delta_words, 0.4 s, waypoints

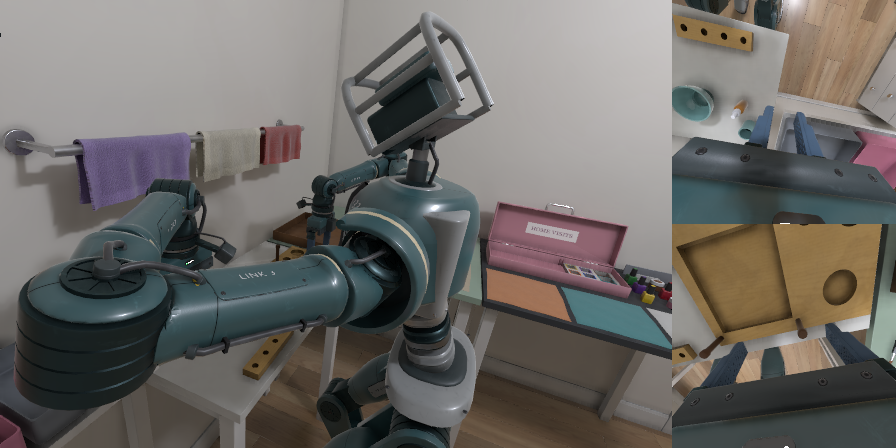R -8 462 962, 0 100 0, 38 0 93, 110. L -234 380 489, -1 100 1, -38 0 -93, 30. Base. Camera 586, 4 36 93, 99 -10 0

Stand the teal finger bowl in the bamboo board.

R left 117 up 7 near 107 tipaway 0 L right 0 tipaway 0 B500500500
